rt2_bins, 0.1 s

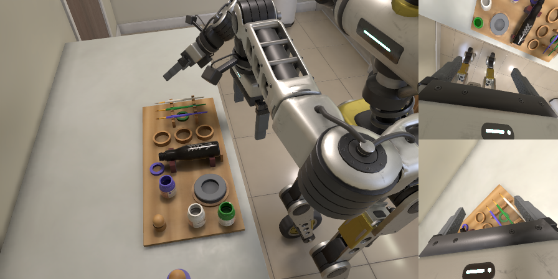R 429 -407 193, 71 -23 -66, -55 -77 -33, 110. L 340 -34 308, 0 0 -100, 0 -100 0, 110. Base. Camera 535 413 763, -16 -66 -74, -96 29 -5

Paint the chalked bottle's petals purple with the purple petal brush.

0 131 134 126 112 128 146 0 128 128 128 128 128 128 0 128 128 128
